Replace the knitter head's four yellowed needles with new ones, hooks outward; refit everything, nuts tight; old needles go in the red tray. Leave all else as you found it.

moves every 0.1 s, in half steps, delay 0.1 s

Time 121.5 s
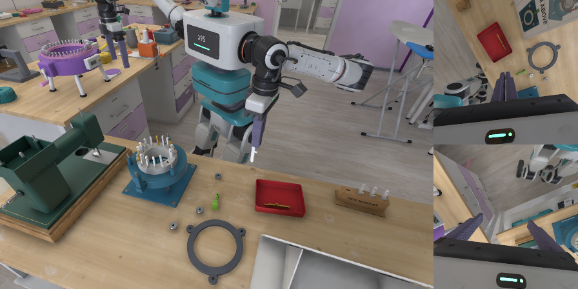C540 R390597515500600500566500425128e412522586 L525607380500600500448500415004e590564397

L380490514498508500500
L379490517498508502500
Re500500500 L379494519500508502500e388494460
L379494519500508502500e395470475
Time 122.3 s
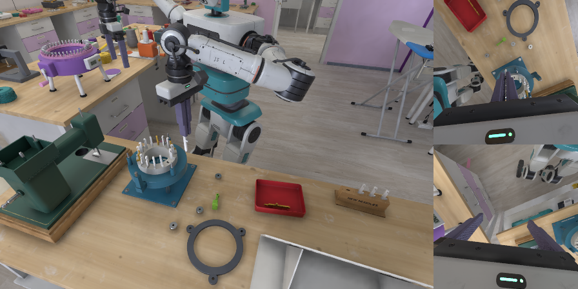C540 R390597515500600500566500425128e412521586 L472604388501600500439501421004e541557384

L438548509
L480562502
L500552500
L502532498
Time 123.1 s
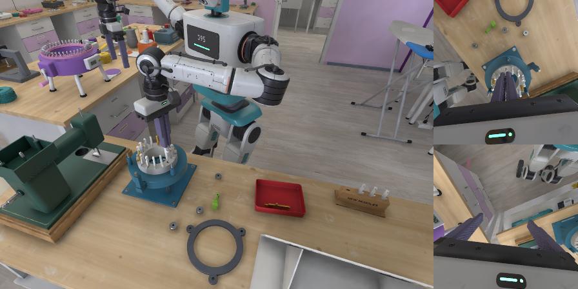C540 R390597515500600500566500425128e412522586 L461617390500600500437500422004e535562384

hold
L500506498
L502514498
L502516498
L500516500
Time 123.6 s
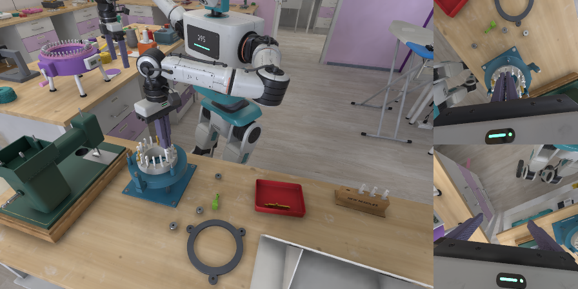C540 R390597515500600500566500425128e412522586 L461619390500600500437500422004e536563384

hold
hold
hold
hold
L500510500
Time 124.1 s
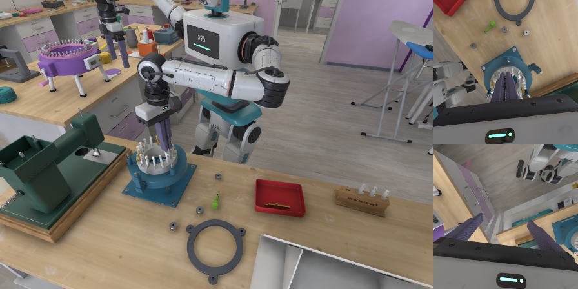C540 R390597515500600500566500425128e412522586 L461621390500600500437500422004e536564384

L500520500
L502534500
L502542500
L502536500
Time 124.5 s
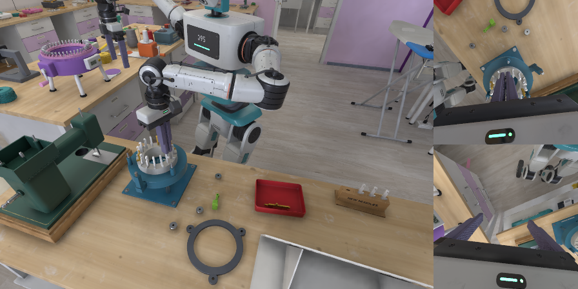C540 R390597515500600500566500425128e412522586 L461626390500600501437500422004e536567384

L500524498500500500510
L500512498500500500508
hold
hold
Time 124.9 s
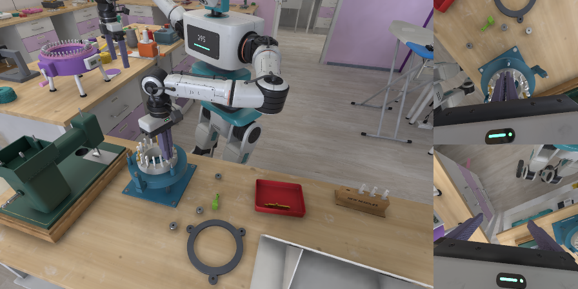C540 R390597515500600500566500425128e412522586 L461630390500600501437500422004e536568384

hold
hold
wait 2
L500488500
L500476502
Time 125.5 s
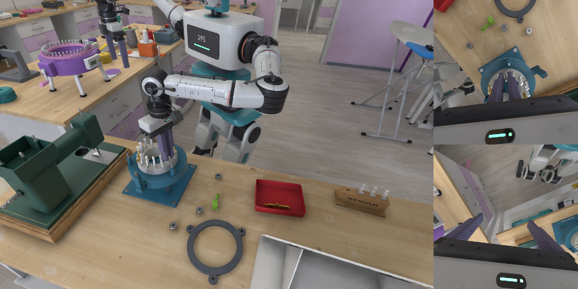C540 R390597515500600500566500425128e412522586 L462630390500600501437500422012e536568384

L502460508500488500500
L501452516498470500503
L503468532500442500500e494480501
L503488544500416500500e496488501
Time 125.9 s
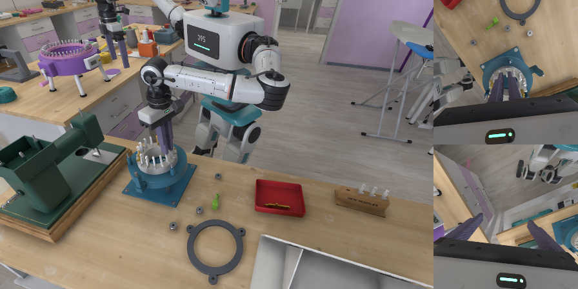C540 R390597515500600500566500425128e412522586 L462623391499600500446500416012e536565384

L504498550500406498495e494494501
Re500500500 L505502552502404500500
L504508548502408500500
L505518542502420500500
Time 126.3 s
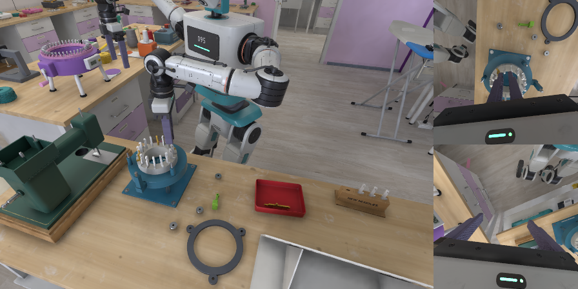C540 R390597515500600500566500425128e413522586 L463621402500600499511499401014e535563384

L503532526502452500500
L500536508
L500532500
L500524500500500500490
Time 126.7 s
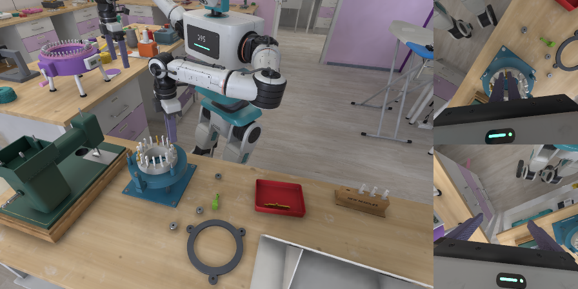C540 R390597515500600500566500425128e412521586 L463628408500600500547500412010e534566384

hold
L500504500
hold
hold
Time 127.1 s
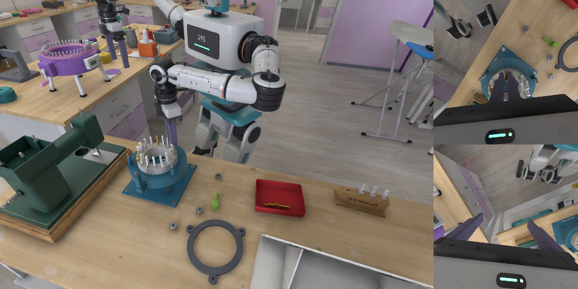C540 R390597515500600500566500425128e412521586 L463630408500600500547500412005e534567384

hold
hold
hold
L500488500
L500476500
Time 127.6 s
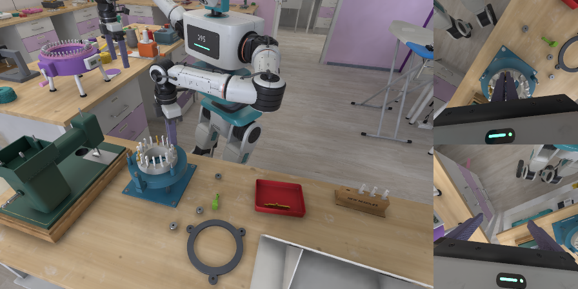C540 R390597515500600500566500425128e412521586 L463630408500600500547500412004e534566384

L500454500
L500434500
L504412499
L513400495500502500500
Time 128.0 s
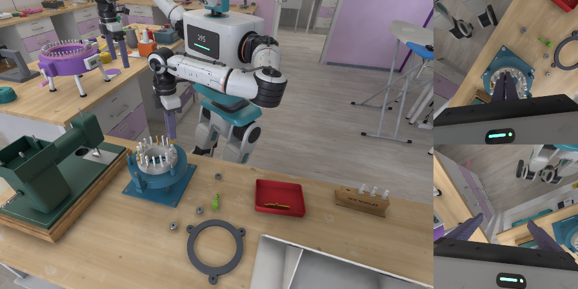C540 R390597515500600500566500425128e412521586 L463618408500600500547500412004e534561384

L547420482500508500500
L581450467500516498500
L602480459502518498500
L609498455502518498500
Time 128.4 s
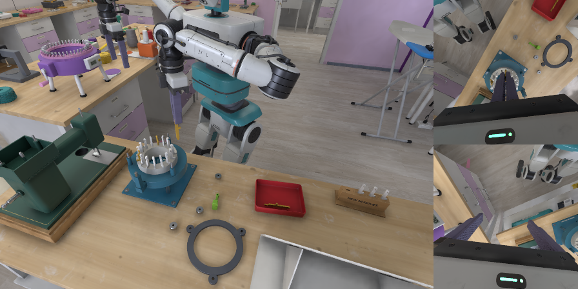C540 R390597515500600500566500425128e412522586 L476603403499600500540500408004e549558383

L612508457500520498500
L612514459500520498500
L610518459500520498500
L608524459500518498500
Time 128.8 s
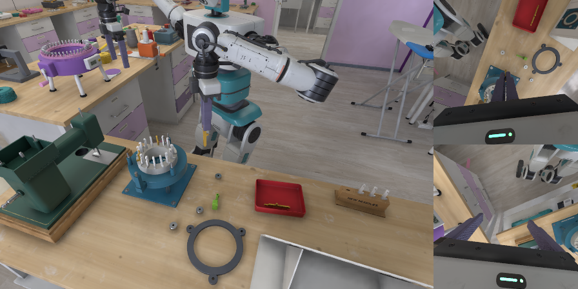C540 R390597515500600500566500425128e412522587 L497605394499600500528500404004e569561387

L608528461500518498500
L607534464500518498500
L605538466500518498500
L606542468500518498500e582508573
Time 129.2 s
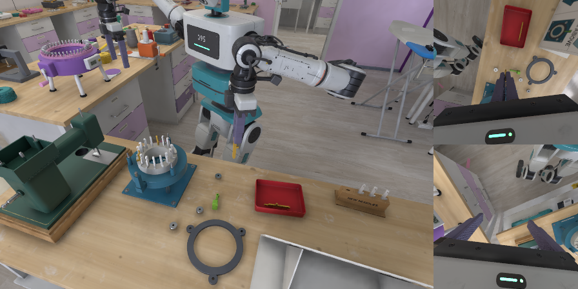C540 R390597515500600500566500425128e412522587 L521611386499600500514500401004e593564399

L604546468500518500500e573510575
L604546468498518500500e562506575
L604548470498518498500e551500571
L602550471498518498500e542500565
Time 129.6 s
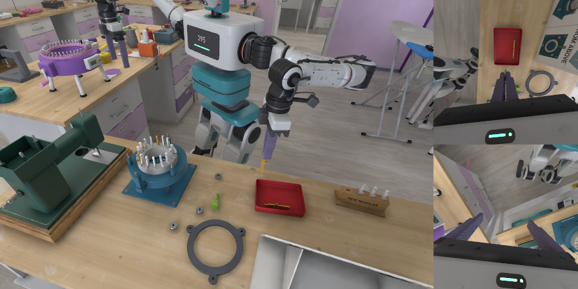C540 R390597515500600500566500425128e412521586 L547622378499600500499500400004e611565420

L598550472500518500500e532500557
L593552475500516500500e523500544
L564558483498512498500e514500528
L535558491498506498500e507500513
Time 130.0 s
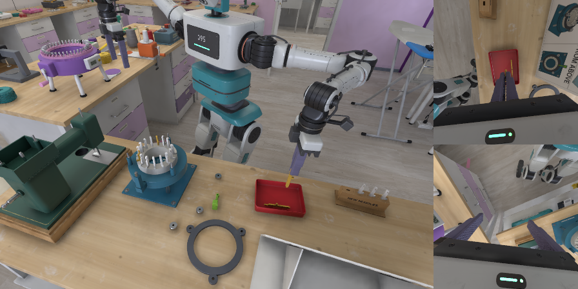C540 R390597515500600500566500425128e412522586 L568634372499600501486501401004e617565430

L511544496e502500502
L502528500e502500500
L500514500e500502500
hold
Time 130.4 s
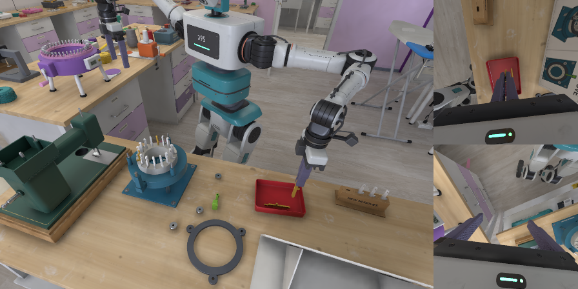C540 R390597515500600500566500425128e412521586 L571642371500600500485500401004e617565430

hold
hold
L500510500500500500509
L500522500
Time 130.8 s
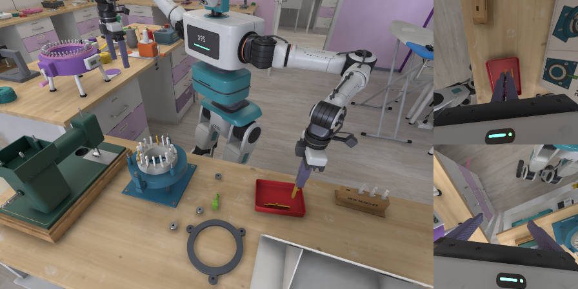C540 R390597515500600500566500425128e413522586 L571644371500600500485500401004e617566430

L500536498
L495542497
L478532502
L460520506
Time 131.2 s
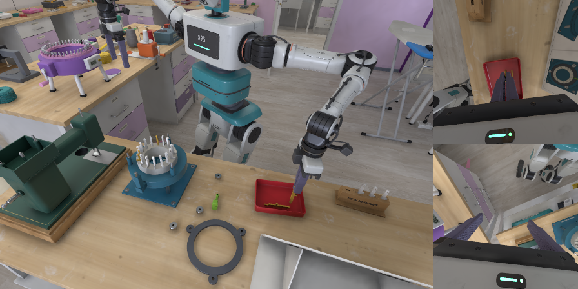C540 R390597515500600500566500425128e413522586 L569651371500600500485500401005e615565427

L455520507500500500509
L457528507
L460534506
L464538505
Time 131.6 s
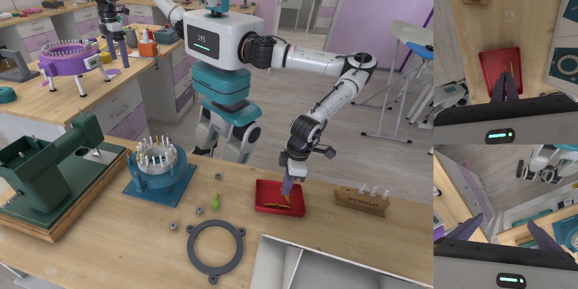C540 R390597515500600500566500425128e412522586 L559656373500600500485500401005e612566421

L471540506
L475542505
L484536501
L490524500500500500511
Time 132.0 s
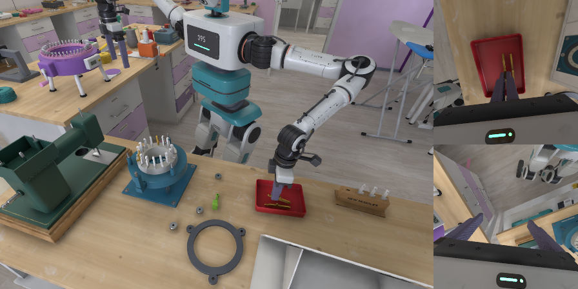C540 R390597515500600500566500425128e413522586 L554665373500600500485500401005e608566415

L496512501
hold
L500500500
hold
